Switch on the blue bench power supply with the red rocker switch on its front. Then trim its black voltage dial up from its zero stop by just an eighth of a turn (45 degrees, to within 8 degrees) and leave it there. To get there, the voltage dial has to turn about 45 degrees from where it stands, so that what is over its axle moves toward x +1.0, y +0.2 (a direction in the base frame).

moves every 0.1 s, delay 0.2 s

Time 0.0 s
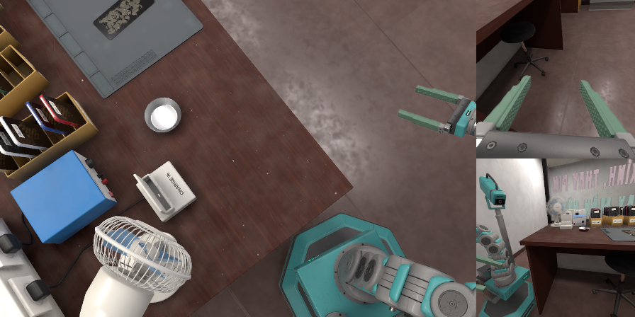C578 R605740334426547549563519575080e649697240

hold
R499498500
R499492500e500492500
R500484500e500483500
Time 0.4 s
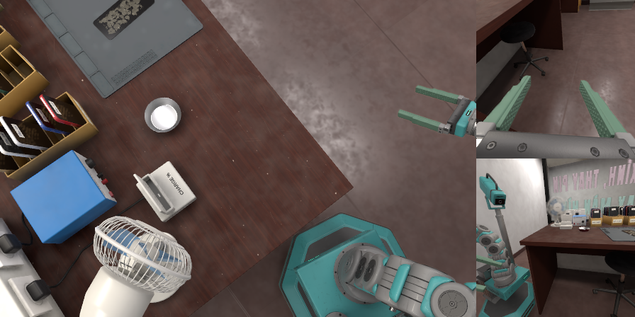C578 R604739334426547549563519575080e649697240

R500477500e500478500
R500474500e499477500
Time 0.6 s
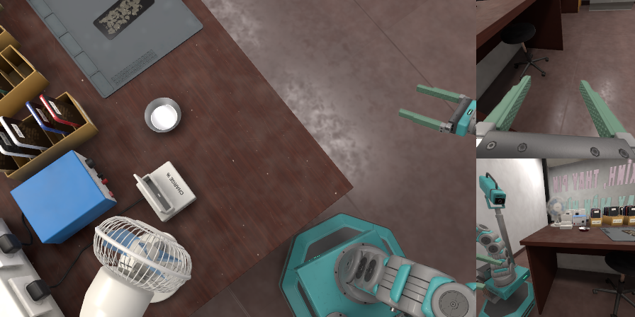C578 R604736334426546549563519575080e649693240

R499476500e499478500
R500480500e500480500
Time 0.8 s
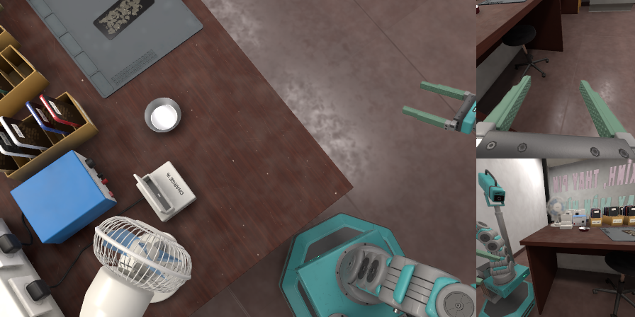C578 R605729334426547549563519575080e649688240

R500481500e501481500
R500480501e501480500
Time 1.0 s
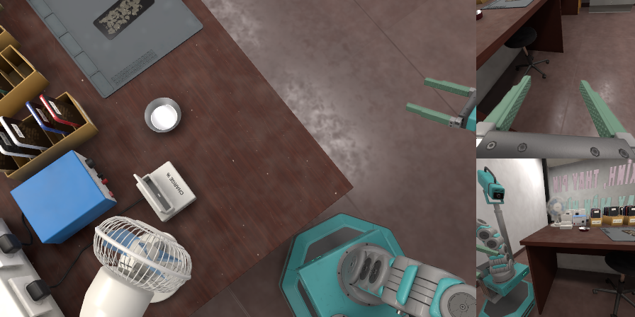C578 R604725334426547549563519575080e649683240

R499480501e500479500
R499484500e501481500
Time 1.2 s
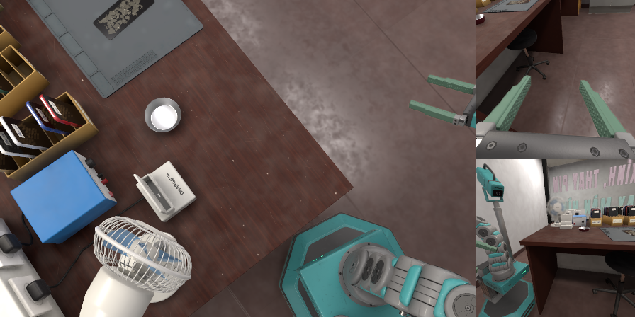C578 R605720335426546549563519575080e649679240

R500491500e502489500
hold
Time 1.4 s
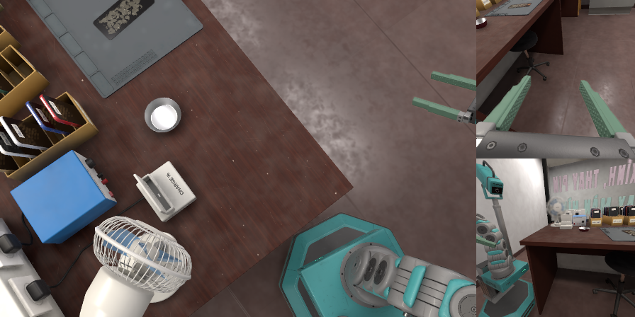C578 R604717334426547549563520575080e649674240

hold
hold
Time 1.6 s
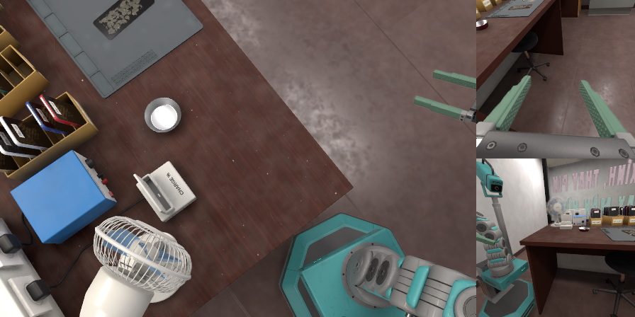C578 R605717335426546549563520575080e650674241

hold
R495499500500499499500
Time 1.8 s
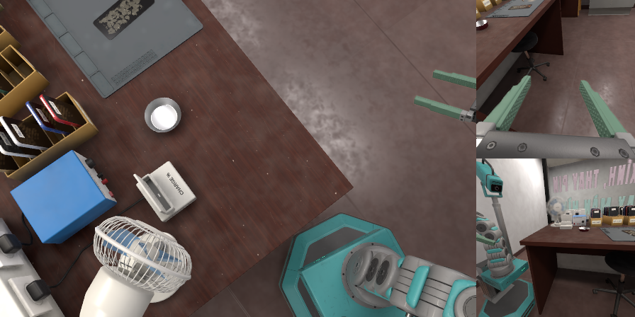C578 R605717335426547549563520575080e649674241

R490499500500497499500
R483498499500495498500
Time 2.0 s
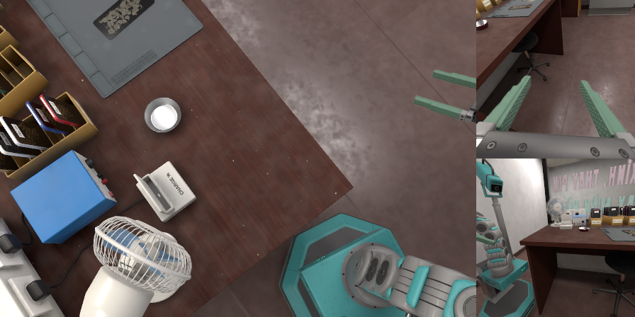C578 R604717335426547549562519576080e649673241

R475496499500492497500
R465495498501489496500
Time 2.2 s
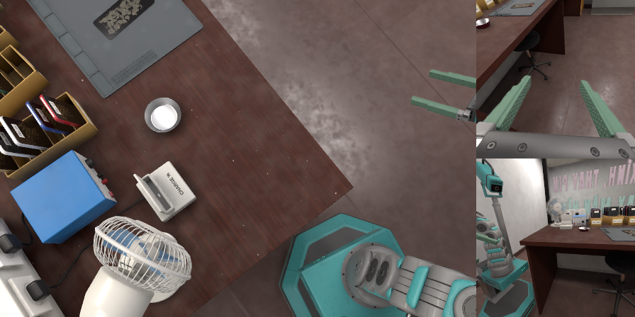C578 R601716334425548546560518578080e648672242

R458495497501487495500
R453493496502485494500
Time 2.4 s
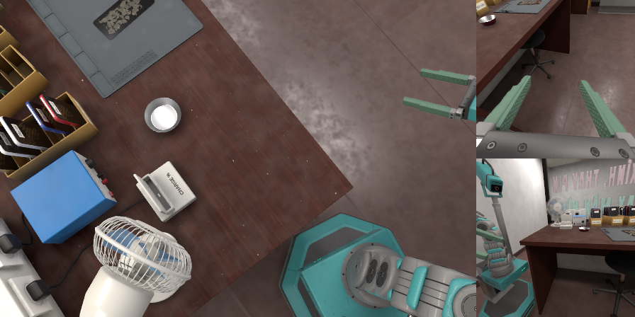C578 R593715334423550540554516583080e645670246

R450492495503484494500
R449493495503483495500
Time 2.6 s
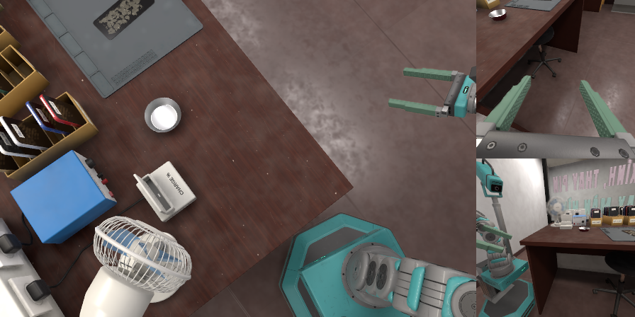C578 R583714333422554532545513588080e640667251

R448493494503483495500
R448493494504483496500
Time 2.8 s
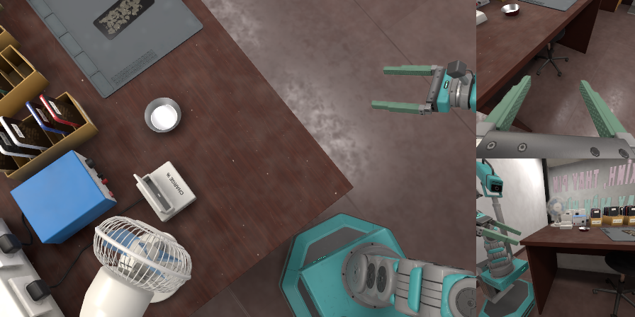C578 R569712332421557521531508595080e634664256

R449493493505484497500
R449493494505484498500
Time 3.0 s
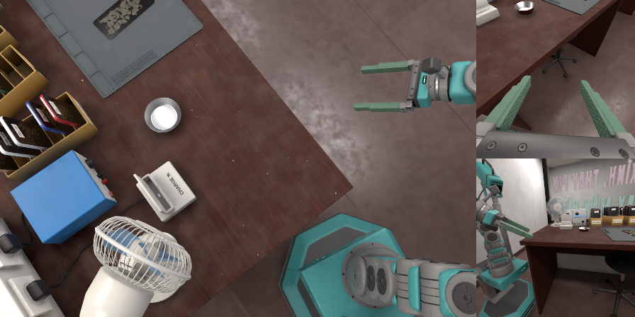C578 R557711331421560512518504598080e627662262

R449493493505484498460
R449495493506484498460
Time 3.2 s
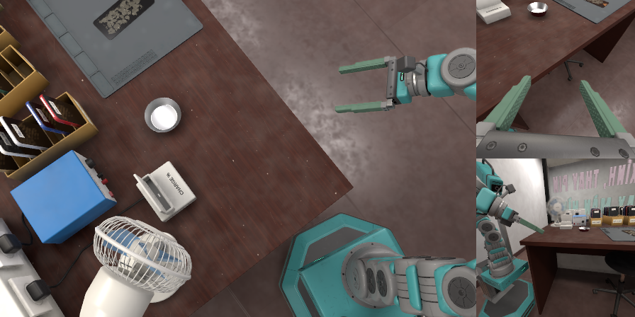C578 R549710330421561507509501600080e620660267

R449495492506485499460
R449496491506485500460
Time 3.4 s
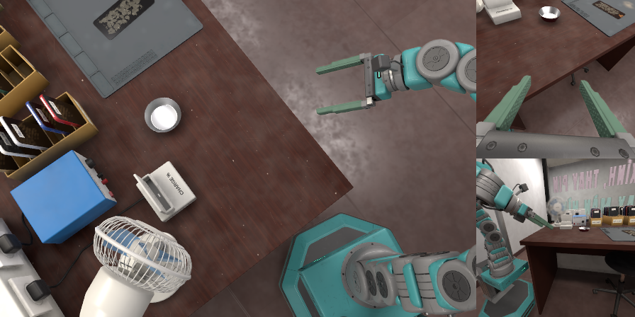C578 R537709328422563500497497600075e613659272

R450497490506485500460
R450498490506486501460
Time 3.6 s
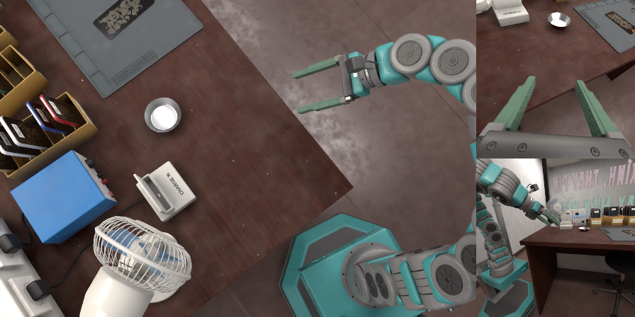C578 R523708326423564492482492598052e605658276

R450498491506487502460
R450500489506487502461
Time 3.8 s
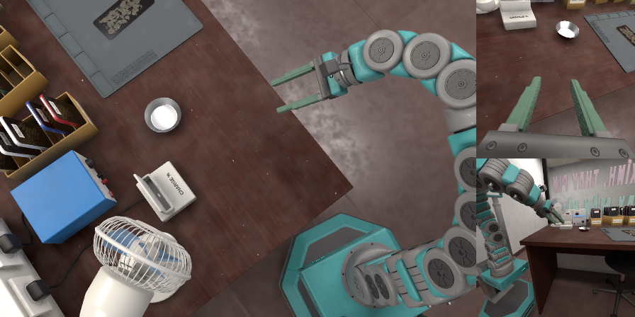C578 R512707324424564486472487595034e597659280

R450501487506487502500
R451501487505488502500
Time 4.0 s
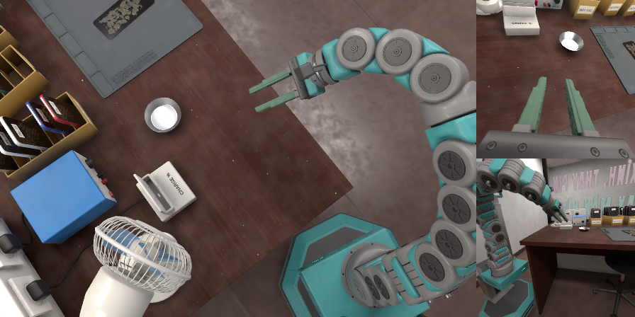C578 R500708321426564481462483591016e588659283

R452503487505488502500
R452505485506488503500
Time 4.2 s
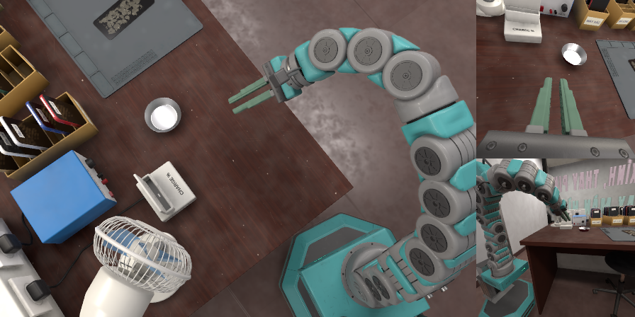C578 R489708319427565477454479586000e580661286

R452505484506488504500
R453506483505489504500
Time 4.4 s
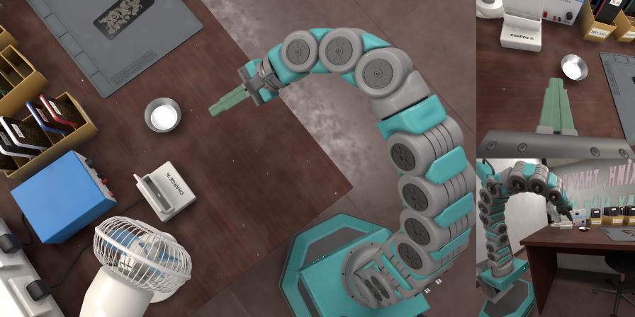C578 R478710315429564473446475581000e571662288

R454508482505489504500
R454509480505489504500
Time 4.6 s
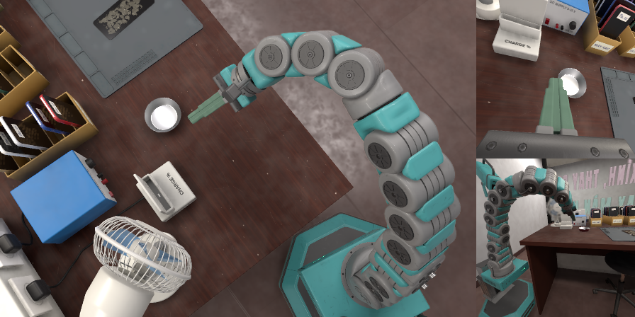C578 R470711313429564470442471576000e562665290

R455511480505490504500
R459510481504491504500
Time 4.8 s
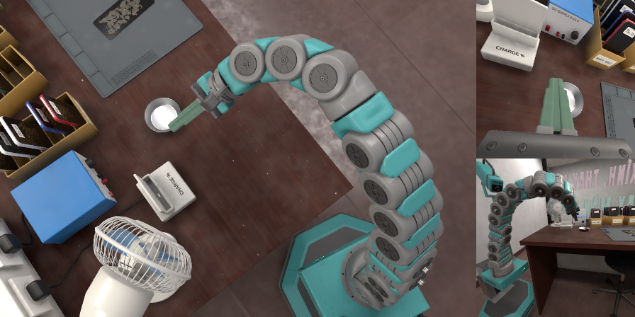C578 R460714308431564466436467569000e554668291

R464511482503492503500
R471509484503494503500
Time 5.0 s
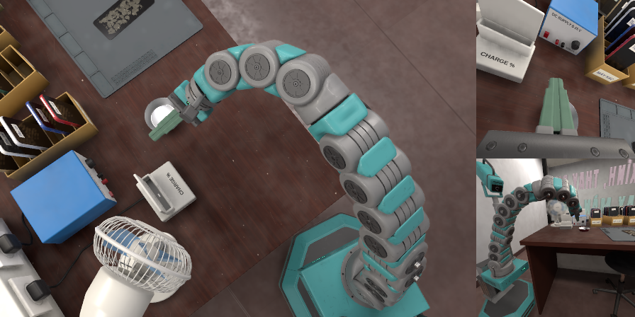C578 R448717303432563462431463562000e546671291

R478505487503495503500
R487504492502497502500
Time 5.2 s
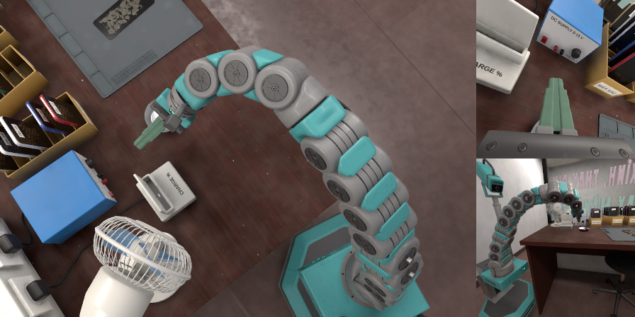C578 R442719300433563461429460558000e539673291

R492503495501498502500
R498500497500499501500
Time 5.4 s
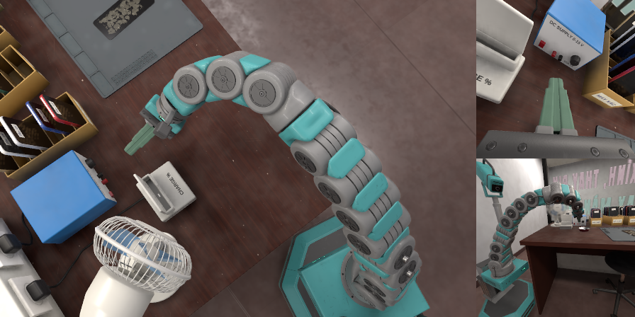C578 R439720299433563460428459556000e536675291

hold
R501499500
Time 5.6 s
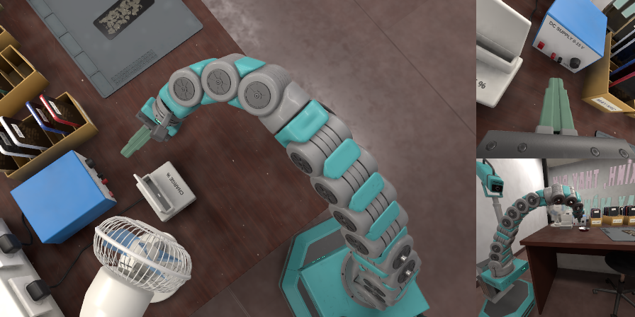C578 R438720298433562460428458555000e536675291

hold
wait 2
R502498500
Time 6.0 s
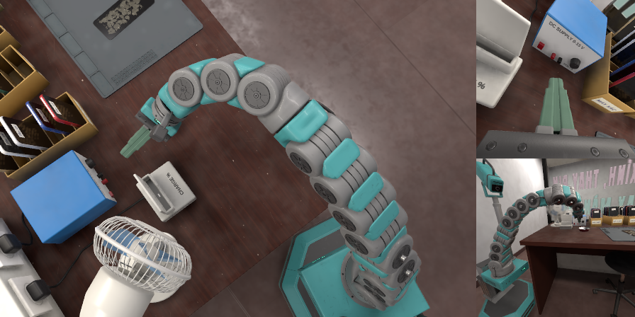C578 R438720298433562460428458556000e536675291

R503498500
hold
hold
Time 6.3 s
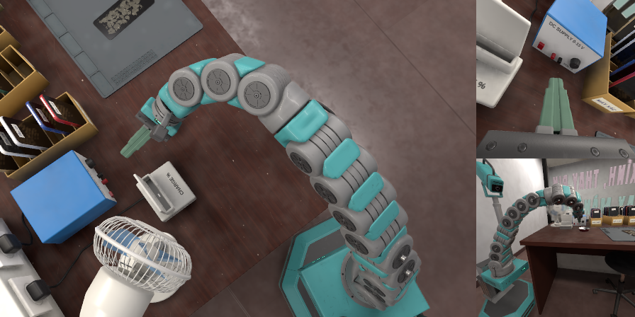C578 R439720298433562460428458556000e536675291

hold
R499501494501498501500
R498503489502496502500
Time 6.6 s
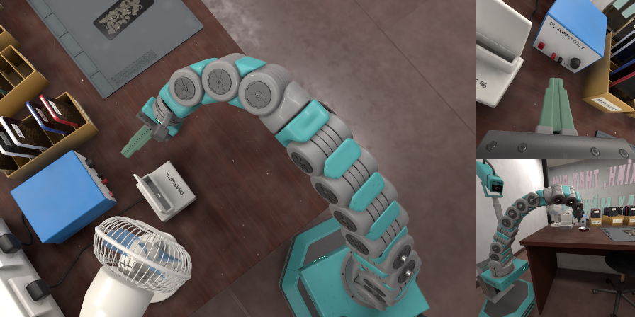C578 R439720298433562460428458556000e536675291

R498505485503491503500
R498506483504487504500
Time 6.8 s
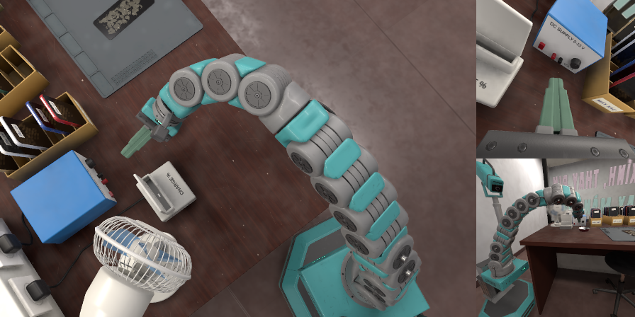C578 R438721296433562459427457554000e536675290

R498506483505485504500
R498505483506484504500
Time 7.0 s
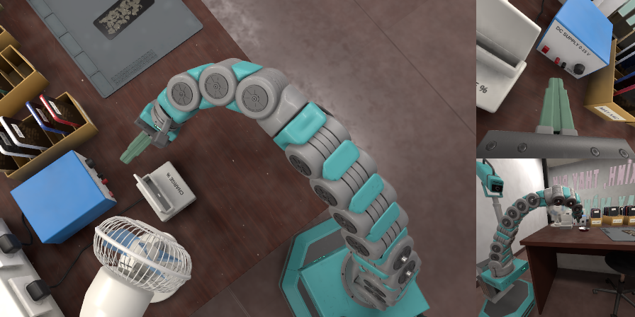C578 R438722293435562455424454547000e534677291

R498506483506484505500
R497507481505484505500
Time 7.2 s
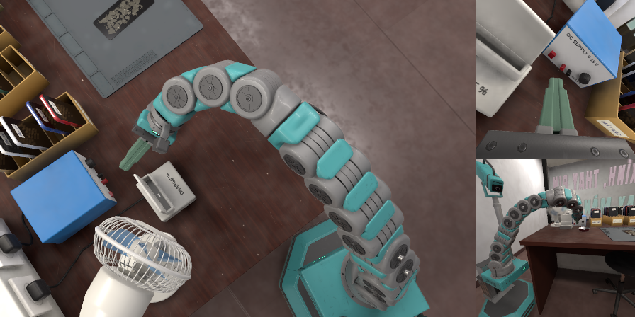C578 R437724289440562450420449533000e531678292

R495508480503489503500
R493508482502495501500
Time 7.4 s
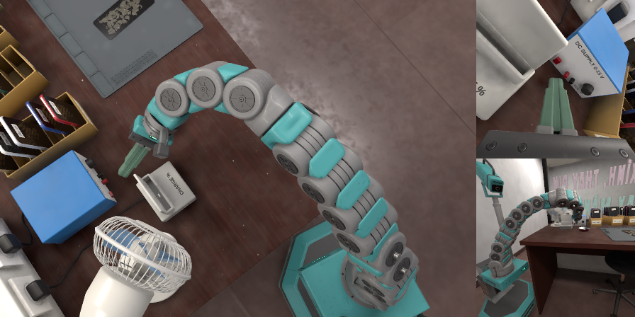C578 R436725286443562446419446524000e528680292

R493504486
R493500491
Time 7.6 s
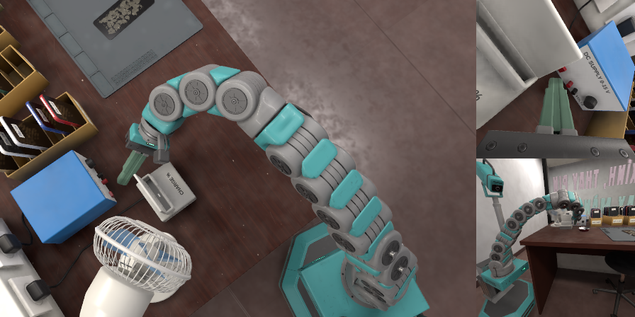C578 R435728281446562443419444517000e526681290

R495498495
R496497497499500501500
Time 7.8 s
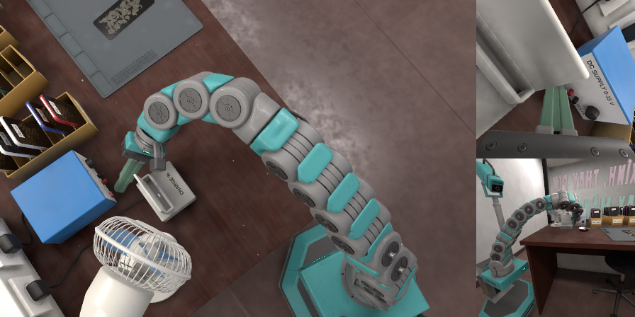C578 R433728279446562444419444516000e524681289

R496497497
R498498498
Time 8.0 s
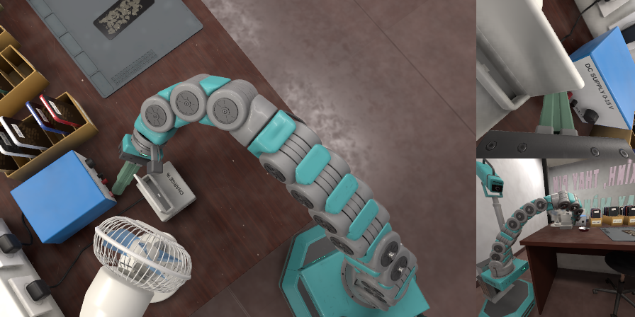C578 R432728278446562443419444516000e524682289

hold
hold
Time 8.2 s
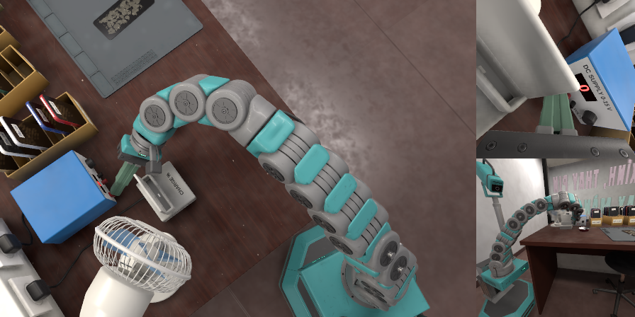C578 R432728278446562443419444516000e523682289

R500496502
R502494506500501501532
R501493514500506502500
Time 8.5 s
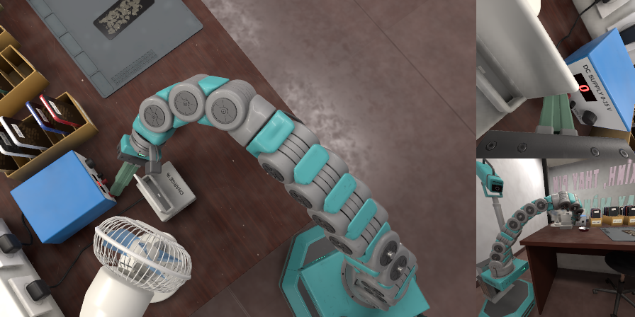C578 R432728278446562443419444516000e523682289

R499493520500511504500
R498493521499514505500
